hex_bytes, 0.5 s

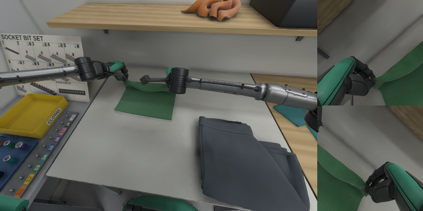R 45 386 450, 1 95 30, 5 -30 95, 0, tips 17 44 122, 19 60 126, 3 55 125, -13 50 122, -28 53 109. L -176 387 502, 9 95 29, -29 31 -91, 0, tips 18 -47 122, 22 -59 126, 4 -52 124, -12 -49 122, -28 -51 109. Base. Head 8 42. Camera 1286, -1 76 65, 100 2 0

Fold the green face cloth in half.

84D5A28476F07EA841FFF7FB8107F88007E67FF7FE7F48018007F48008017F2800837A4E847908809827FFF800800800800800800800800800800800800800800800800800800800800
